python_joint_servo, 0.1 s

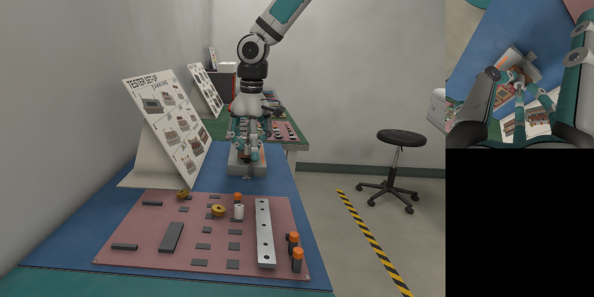R joints -2 35 107 -5 37 -3, 584 8 79, 3 -5 -100, 99 15 2, 28, tips 0 -22 146, 112 -36 130, 13 17 147, -13 18 146, -113 -37 129. Torso joints 694. Camera 358 720 322, 37 -87 -32, -92 -40 2
arm.servo_j([-0.037, 0.610, 1.861, -0.082, 0.644, -0.047])
arm.gripper.move(0.028)
arm.move_thumb(0.000, -0.022, 0.146)
arm.move_index(0.112, -0.036, 0.130)
arm.move_middle(0.013, 0.017, 0.147)
arm.move_ring(-0.013, 0.018, 0.146)
arm.move_little(-0.113, -0.037, 0.129)
torso.move(0.694)

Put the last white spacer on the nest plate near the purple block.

arm.servo_j([-0.043, 0.555, 1.867, -0.077, 0.694, -0.047])
arm.gripper.move(0.026)
arm.move_middle(0.012, 0.017, 0.146)
arm.move_ring(-0.012, 0.017, 0.146)
arm.move_little(-0.112, -0.037, 0.129)
